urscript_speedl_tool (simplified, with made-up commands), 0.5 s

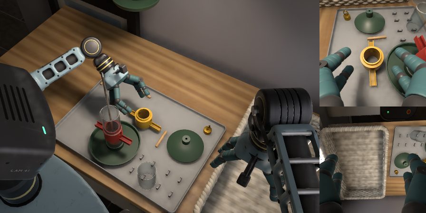R 189 621 286, 0 100 0, -84 0 54, 112, tips 19 -66 131, 19 66 131, -19 66 131, -19 -66 131. L -70 868 650, 62 62 -48, -61 0 -79, 71, tips 19 44 131, 19 -44 131, -19 -44 131, -19 44 131. Base. Camera 970, 1 81 59, 100 -1 0

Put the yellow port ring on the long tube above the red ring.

right: speedl(in_tool([0.000, -0.001, 0.000, 0.00, 0.00, 0.00]), a=5)
right: rq_move(0)
right: set_thumb([0.000, 0.000, 0.000])
right: set_index([0.000, 0.000, 0.000])
right: set_middle([0.000, 0.000, 0.000])
right: set_ring([0.000, 0.000, 0.000])
left: speedl(in_tool([-0.012, -0.004, 0.101, 0.01, 0.00, 0.00]), a=5)
left: rq_move(91)
left: set_thumb([0.000, 0.000, 0.000])
left: set_index([0.000, 0.000, 0.000])
left: set_middle([0.000, 0.000, 0.000])
left: set_ring([0.000, 0.000, 0.000])
set_base([0.000, 0.000, 0.000])
